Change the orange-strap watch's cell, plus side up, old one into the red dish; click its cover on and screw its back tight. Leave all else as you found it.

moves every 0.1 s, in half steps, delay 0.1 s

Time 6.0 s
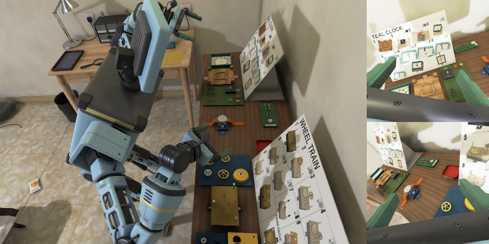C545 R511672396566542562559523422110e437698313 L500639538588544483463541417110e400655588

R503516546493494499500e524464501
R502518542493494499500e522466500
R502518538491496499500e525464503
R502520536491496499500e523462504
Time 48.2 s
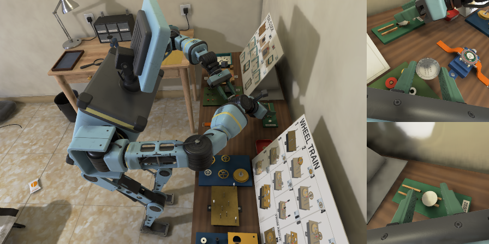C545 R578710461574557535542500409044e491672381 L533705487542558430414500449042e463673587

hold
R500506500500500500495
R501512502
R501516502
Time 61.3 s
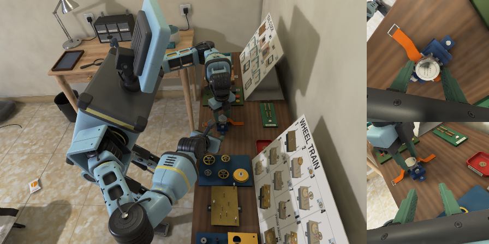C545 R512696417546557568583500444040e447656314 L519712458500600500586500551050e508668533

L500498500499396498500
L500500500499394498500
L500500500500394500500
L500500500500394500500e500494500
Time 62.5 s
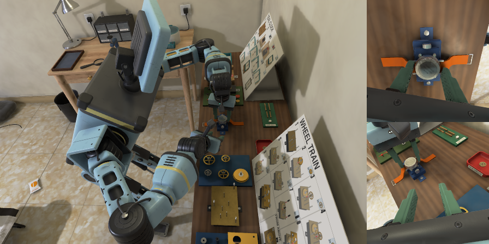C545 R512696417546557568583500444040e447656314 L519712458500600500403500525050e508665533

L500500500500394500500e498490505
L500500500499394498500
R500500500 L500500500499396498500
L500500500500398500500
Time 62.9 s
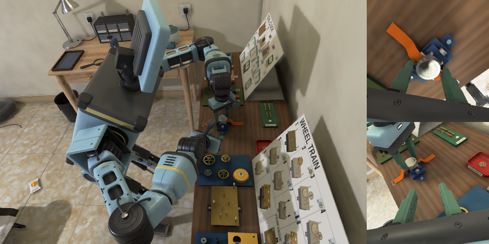C545 R512695417546557568583500444040e447656314 L519711458500600500415500448050e508663534

L500498500500416500500
L500500500500442500500e499492503
L500500500500470500500
L500500500500490500500
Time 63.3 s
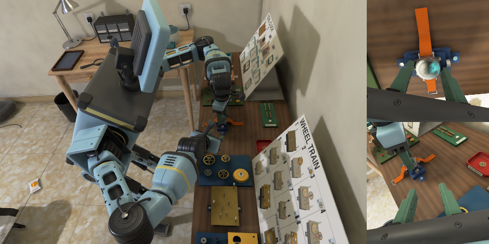C545 R512695417546557568583500444040e447656314 L519711458500600500461500408050e507662534

hold
L500500500500500500460
L500500500500500500460
L500500500500500500460
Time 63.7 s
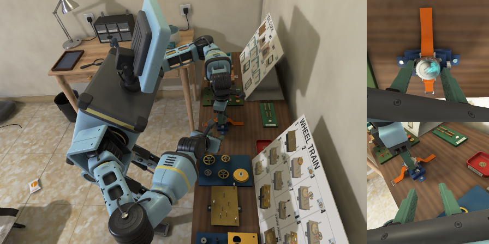C545 R512695417546557568583500444040e447656314 L519711458500600500465500406046e507661534

L501500502500500500490
L501500502500500500490
L501500502500500500490
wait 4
L501500502500530500500
L501500502500562500500
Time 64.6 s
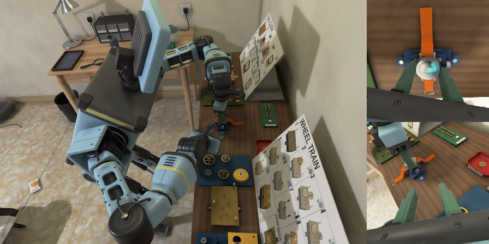C545 R512695417546557568583500444040e447656314 L519711458500600500465499406042e507662534

L501500502500584500500
L501500502500598500500
L500500500500604500500e500500500
L500500500500606500500
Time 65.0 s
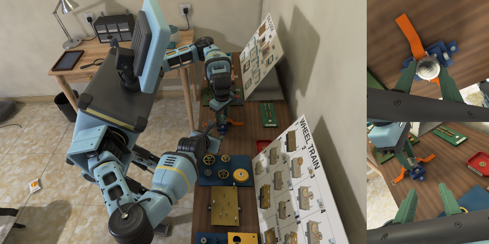C545 R512695417546557568583500444040e447656314 L519711458500600500419499441042e508663534

L500500500500606500500
L501500502501606502500
L498500501501606502500
L498500501502606499500
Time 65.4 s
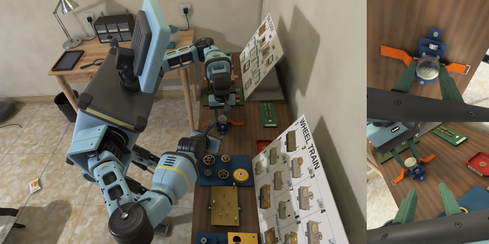C545 R512695417546557568583500444040e447656314 L519711458500600500401500517042e508664534

L498500501503606501500e501504497
L498500501501606502500
L498500501501606502500
L498500501501606502500e500500500
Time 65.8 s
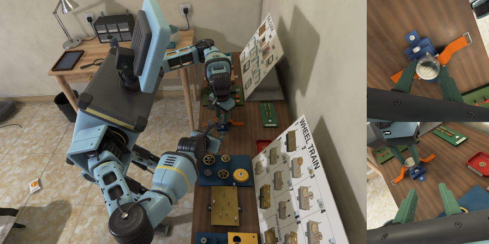C545 R512695417546557568583500444040e447656314 L519711458501600500443500582042e508666533

L498500501501606502500
L498500501503606501500
L498500501503606501500
L499500503503606501500
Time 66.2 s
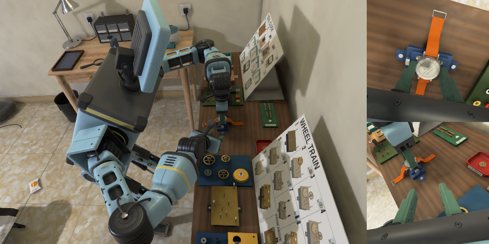C545 R512695417546557568583500444040e447656314 L519711458501600499519500598042e508667534

L499500503503606501500
L499500503503602501500
L499500503502584499500e500496500
L500500500502560499500
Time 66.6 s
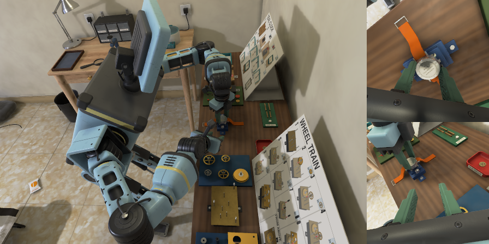C545 R512696417546557568583500444040e447656314 L519711458500600499583500556042e508668533

L500500500500534500500
hold
hold
L500500500500502500510
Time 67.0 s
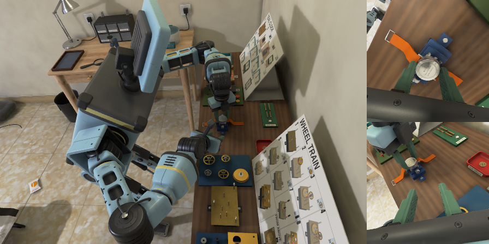C545 R512695417546557568583500444040e447656314 L519711458500600500595500531042e508668534

L500500500500502500509
hold
hold
L500498500500500500505
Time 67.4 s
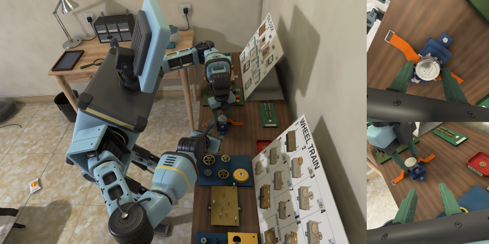C545 R512695417546557568583500444040e447656314 L519711458500600500595500530051e508668533

L500494500
L502488499500498500500
L503480503497494499500
L504470509492488497500
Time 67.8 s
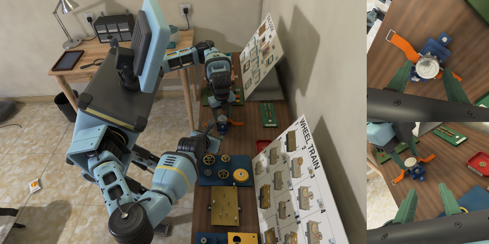C545 R512695417546557568583500444040e447656314 L519710458500600500595500531056e508667533

L507464519483474494500
L513462527473460492500
L519462536466450490500
L521462541461444490500
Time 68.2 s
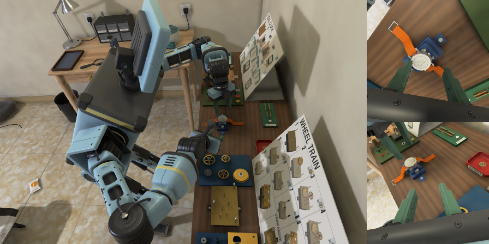C545 R512695417546557568583500444040e447656314 L521702463507599485585502552056e505666542

L522464543457442494500
L522468543454444497500e439512589
L520474544451446502500
L520478544450448505500
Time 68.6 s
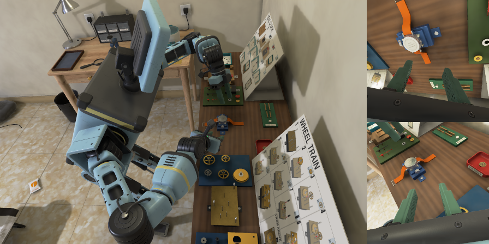C545 R512695417546557568583500444040e447656314 L526694472523589460556522580056e494668562

L520484544447450508500
L522486543446454511500
L519490542449460512500
L517494536453466512500
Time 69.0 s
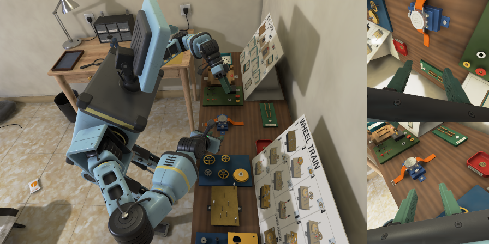C545 R512695417546557568583500444040e447656314 L530691481536571439523557579056e477673578

L511496528465476510500
L507498519478486505500
L503498507490492502500
L501500502
